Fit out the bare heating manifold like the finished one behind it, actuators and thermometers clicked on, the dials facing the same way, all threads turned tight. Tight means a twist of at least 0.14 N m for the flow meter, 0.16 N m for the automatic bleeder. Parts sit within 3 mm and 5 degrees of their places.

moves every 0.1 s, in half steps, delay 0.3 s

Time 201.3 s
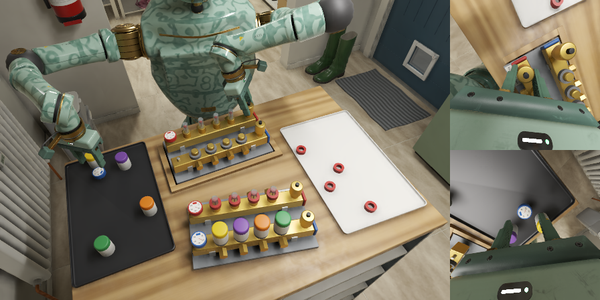C551 R397674378501600500403501525054e350627433 L515672425533594490468501405030e564595429

L499498503501500502500
L499498503506500517500
L499500503511494537500
L501502502509466547500
L498500501505432544500
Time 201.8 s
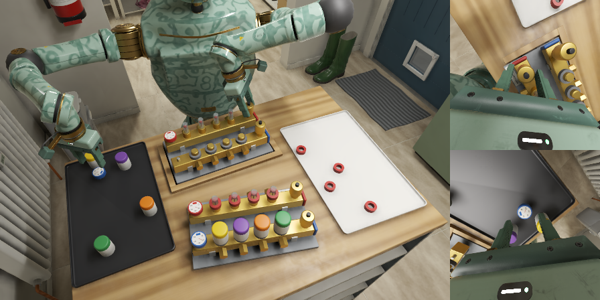C551 R397674378501600500403501525054e350627433 L515672425532594490468501405044e565595429

L496498502502406528500
L498498501501392511500
L498498501501386502500
L500498500500386500500
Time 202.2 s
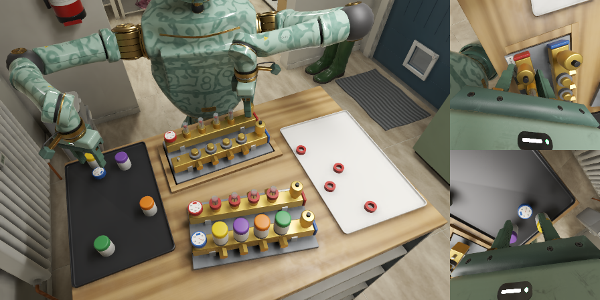C551 R397674378501600500403501525054e350627433 L515672426505600499493499400044e582604435

L500498500500386500500
L501500502500386500500
L501498502500386500500e486468518
L501498502500386500500e494488507
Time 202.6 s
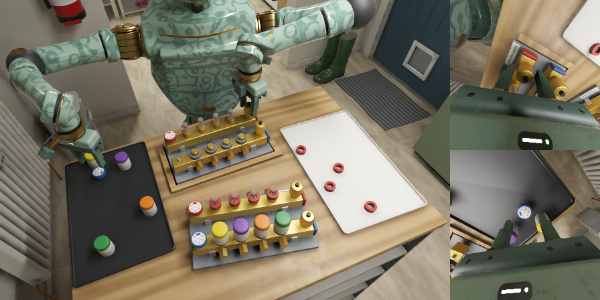C551 R397674378501600500403501525054e350627433 L514672426500600501567500426044e582598439

L500500500501386502500e499496503
L500500500501394502500e499496503
L501498502500434500500
L501498502500476500460
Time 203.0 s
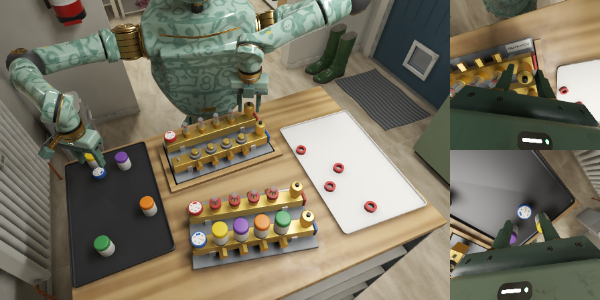C551 R397674378501600500403501525054e350627432 L514672426500600501600500501044e579591443

L501500502500496500460
L500500500500500500460
L501500502
hold
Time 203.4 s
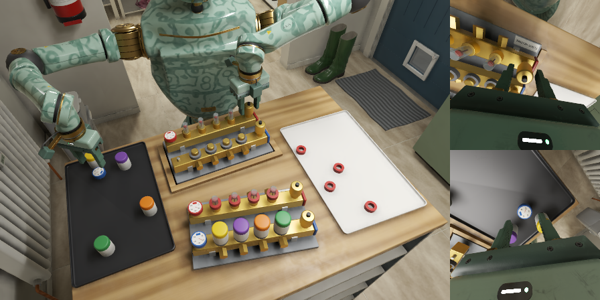C551 R397674378501600500403501525054e350627433 L514672426500600501587500549040e579590443

hold
L501502502499550498500
L501502502499600498500
L501504502500620500500
L501504502500622500500
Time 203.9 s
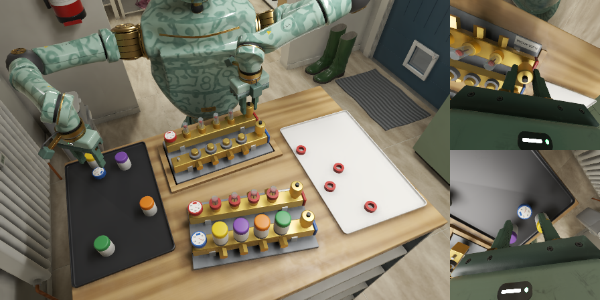C551 R397674378501600500403501525054e350627432 L514672426500600501587500549030e579590443

L501504502500622500500
L501504502500622500500
L499504503500624500500
L499504503500624500500
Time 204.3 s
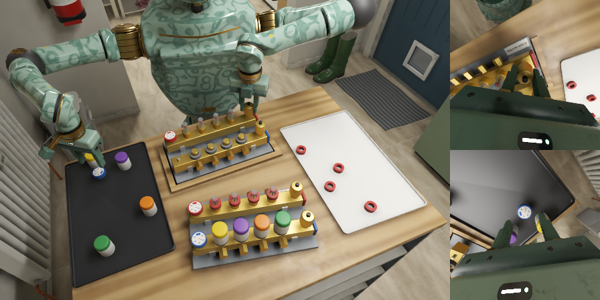C551 R397674378501600500403501525054e350627433 L514672425500600501593500463030e582599439

L499504503500622500500
L499504503498622501500
L499504503498624501500e507556481
L499504503498624501500
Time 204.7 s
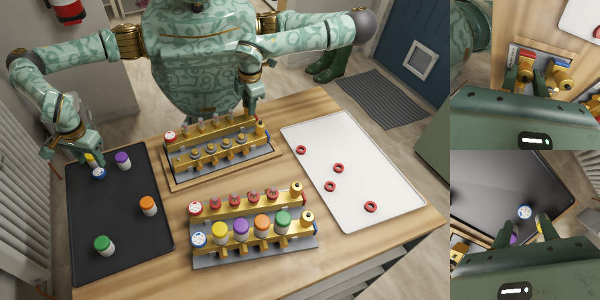C551 R397674378501600500403501525054e350627433 L514672425500600501530501405030e585608435

L499504503500622500500
L500504504500624500500
L502504504498624501500
L502504504500622500500
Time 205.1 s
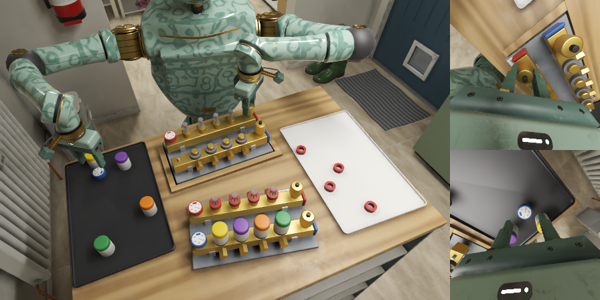C551 R397675378501600500403501525054e350627432 L514672425501600501445501417030e586618431

L502504504500624500500e493556486
L502504504500624500500
L501502502500624500500
L501502502500622500500e497532495
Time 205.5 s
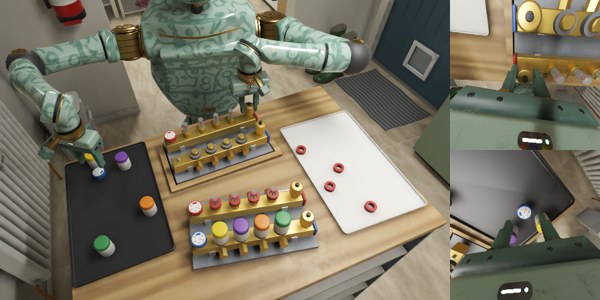C551 R397674378501600500403501525054e350627433 L514672425501600500400501490030e585627428

L501502502500622500500e502514499
L501502502500616500514e501502502
L501502502500574500500
L501502502500528500500
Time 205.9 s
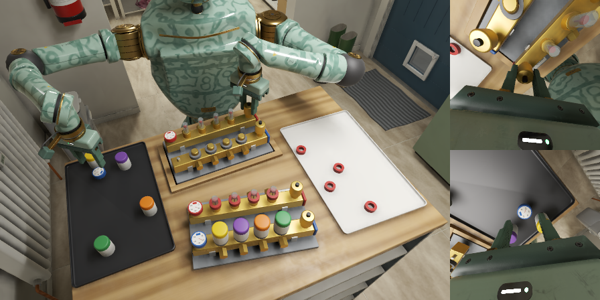C551 R397674378501600500403501525054e350627433 L514672425501600500430500571030e583636426

hold
L501498502500492500500
L501496502500450500500
L501496502500406500500
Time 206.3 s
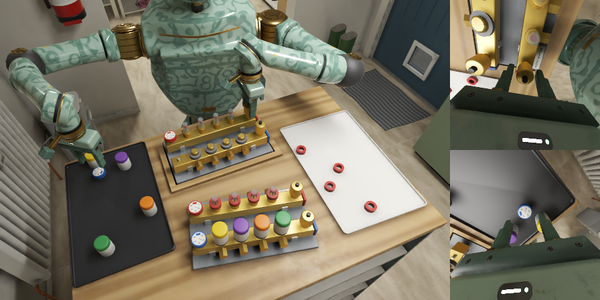C551 R397674378501600500403501525054e350627432 L515673425501600500467500594044e583637426

L500498500500384500500
L498498501500380500500
L498498501500378500500
L501498502500378500500
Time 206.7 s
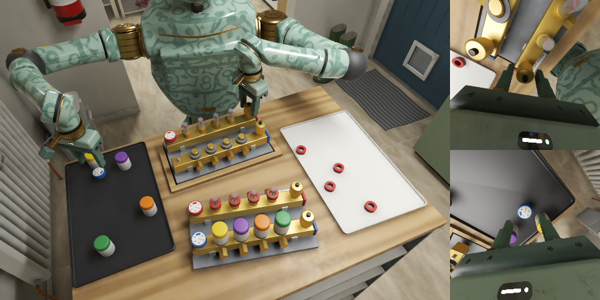C551 R397674378501600500403501525054e350627433 L515673426501600501437500578044e584632427

L501498502500380500500
L501498502500380500500
L500500500500378500500
L500500500500378500500
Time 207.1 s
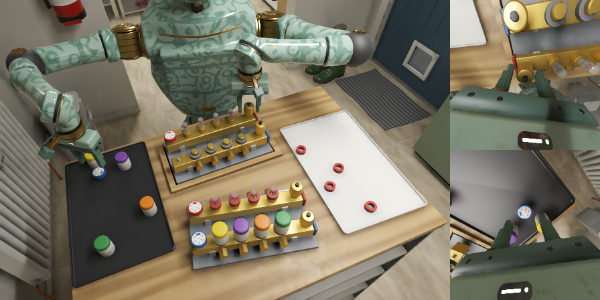C551 R397674378501600500403501525054e350627433 L514672426501600501400501500044e585622430

L498498501500378500500
L498498501500380500500
L501498502500380500500
L501498502500380500500
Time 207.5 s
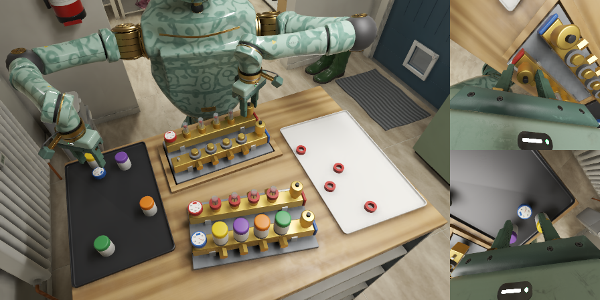C551 R397674378501600500403501525054e350627433 L514673426500600501446501416044e585612434

L500498500500380500500
L500500500500380500500
L500500500500378500500
L501498502500378500500
